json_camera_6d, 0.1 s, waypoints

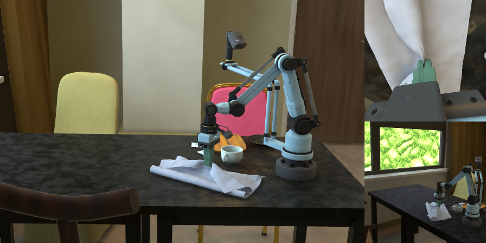R 101 159 1859, -2 96 27, 48 -23 84, 2. Camera 717, 2 -96 -27
{"arm": {"position": [0.101, 0.159, 1.859], "rotation": [-0.874, -0.147, 0.462, 0.485, -0.229, 0.844], "gripper": 0.002}}

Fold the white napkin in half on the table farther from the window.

{"arm": {"position": [0.108, 0.159, 1.868], "rotation": [-0.871, -0.148, 0.468, 0.491, -0.225, 0.842], "gripper": 0.003}}
